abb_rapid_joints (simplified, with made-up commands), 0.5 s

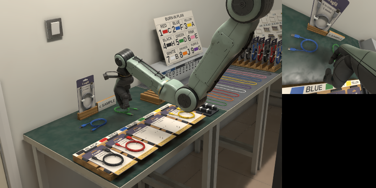R joints 8 24 91 -13 -100 26, 634 -100 52, -29 14 -95, 73 -61 -31, 8, tips 22 37 129, 24 76 131, 8 53 90, -13 49 79. Torso joints 665. Base. Camera -150 1061 679, 48 -80 -37, -87 -50 -4
MoveAbsJ [7.8,23.7,90.9,-13.4,-100.2,26.1], v10, fine, tool0;
g_MoveTo 8.5;
Set_thumb [22.1,36.7,128.7];
Set_index [23.6,76.0,130.9];
Set_middle [8.3,52.6,89.5];
Set_ring [-13.3,48.6,79.4];
Set_torso [665.2];
Set_base [0.0,0.0,0.0];

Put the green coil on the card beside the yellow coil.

MoveAbsJ [6.4,26.8,83.5,-25.1,-94.5,45.2], v150, fine, tool0;
Set_thumb [22.2,36.4,128.5];
Set_index [24.1,76.3,130.4];
Set_middle [8.2,52.7,88.9];
Set_ring [-13.3,48.7,79.3];
Set_base [0.2,0.0,0.0];
